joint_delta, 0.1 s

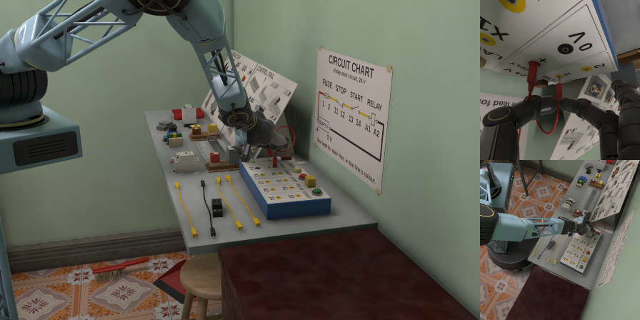R joints 71 61 54 123 -13 -12 -147, 730 -152 94, 72 32 -62, -40 92 0, 3, tips 0 -16 159, 30 94 177, 0 10 162, -30 94 176. Torso joints 568. Camera -226 -1225 565, 58 74 -34, 79 -62 0

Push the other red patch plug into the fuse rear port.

R498504497499498497500497t500511494i500500499m500484490r500500500
